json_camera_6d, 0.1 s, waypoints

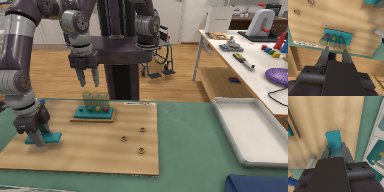R -350 145 568, 0 81 59, 8 58 -81, 37. L -214 -53 648, 1 81 59, -100 -2 4, 45. Base. Camera 1355, 0 -81 -58
{"right": {"position": [-0.350, 0.145, 0.568], "rotation": [0.997, -0.050, 0.061, 0.078, 0.583, -0.809], "gripper": 0.037}, "left": {"position": [-0.214, -0.053, 0.648], "rotation": [-0.042, 0.586, -0.809, -0.999, -0.021, 0.037], "gripper": 0.045}, "base": [0.000, 0.000, 0.000]}

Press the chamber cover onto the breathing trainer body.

{"right": {"position": [-0.333, 0.117, 0.567], "rotation": [0.996, -0.054, 0.069, 0.087, 0.591, -0.802], "gripper": 0.027}, "left": {"position": [-0.184, -0.066, 0.644], "rotation": [-0.040, 0.592, -0.805, -0.999, -0.021, 0.034], "gripper": 0.045}, "base": [0.000, 0.000, -0.001]}
